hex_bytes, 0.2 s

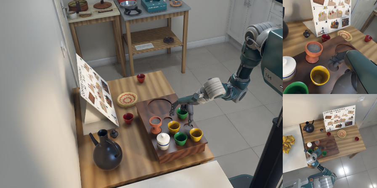R 132 821 830, -23 95 -23, -70 1 72, 86, tips 15 -4 124, 24 97 126, 6 97 126, -10 41 64, -22 40 57. Base. Camera 1836, -4 63 78, 100 6 0

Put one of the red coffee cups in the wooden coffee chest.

8A2A2E7D281F7827521A6800800800800800800800800800800803810800800800800800800
